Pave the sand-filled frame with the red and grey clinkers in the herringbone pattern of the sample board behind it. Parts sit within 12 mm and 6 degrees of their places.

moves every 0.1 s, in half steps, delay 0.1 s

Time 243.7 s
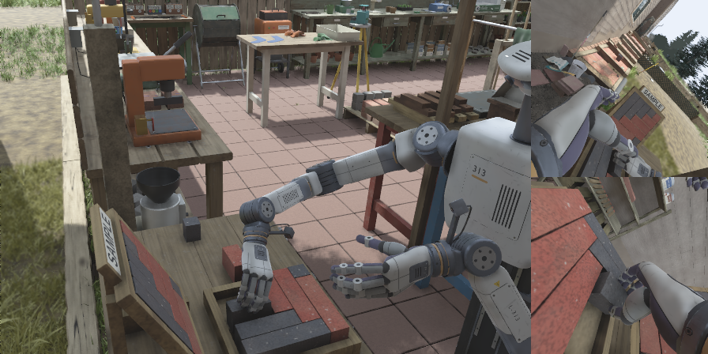C527 R497701468468589469537482409044t514519624i521578626m504578626r487569621l472573609e551663567 L543630423416516552553497585096t515512623i521394624m504394625r487393622l472396602e646685397

R503512497e501506498
R504508499e501504498
Re500502500
R500496502
hold
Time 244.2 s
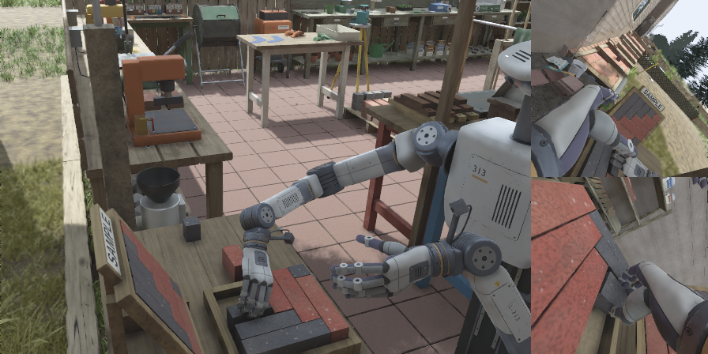C527 R497703467468589469537482409044t514519624i521578626m504578626r487569621l472573609e552664566 L543630423416516552553497585096t515512623i521394624m504394625r487393622l472396602e646685397

hold
R500500500t502530491i500480496m501488497r500501500
Rt500511498i500493499m500496499
Rt500499500i500501500m500501500l500501500
Rt500497500i499503500m500503500r500503500l500504500
R500500502t500495500i499505500m500505500r500505500l500506500
Rt501493500i500505500r500510500l500508500
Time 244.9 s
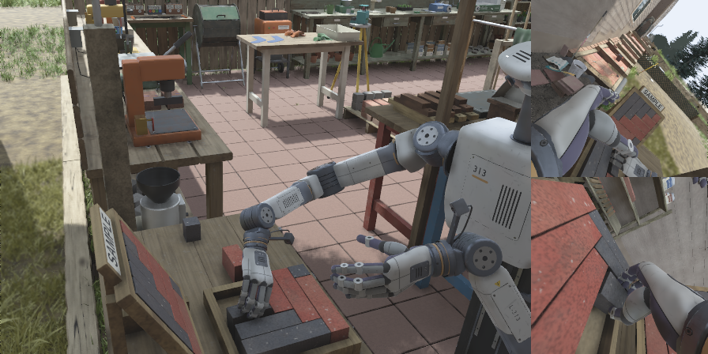C527 R497703467467589469537482409048t514517624i521579626m504581626r487570621l472574609e552664566 L543630423416516552553497585096t515512623i521394624m504394625r487393622l472396602e646686397

Ri500508500m500504500r500510500l500508500
R502496500t501497500i500508499m500499499
R502492500t501498500i500509499m500499500r500505500l500504500
R503484497t500499500i501509499m500499500
R503476497i501510499
